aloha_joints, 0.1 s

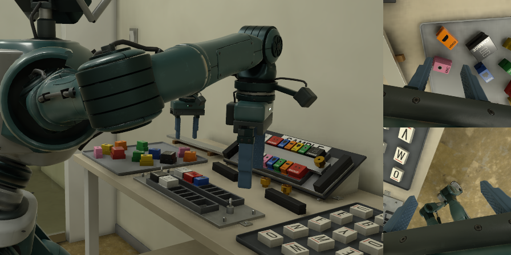R joints 127 75 -112 116 -75 99 72, 370 -345 212, 0 0 -100, -52 -86 0, 110. L joints 69 71 -65 81 -97 95 -78, 460 491 90, -2 0 -100, -100 -6 2, 50. Torso joints 321. Base. Camera 79 -1062 435, 24 95 -19, 97 -24 3
[1.207, 1.233, -1.140, 1.409, -1.696, 1.655, -1.362, 0.45, 2.221, 1.308, -1.950, 2.033, -1.317, 1.720, 1.256, 1.00, 0.321, 0.000, 0.000, 0.000]

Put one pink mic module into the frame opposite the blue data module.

[1.180, 1.225, -1.150, 1.317, -1.717, 1.607, -1.472, 0.45, 2.220, 1.308, -1.951, 2.032, -1.317, 1.720, 1.255, 1.00, 0.321, 0.000, 0.000, 0.000]
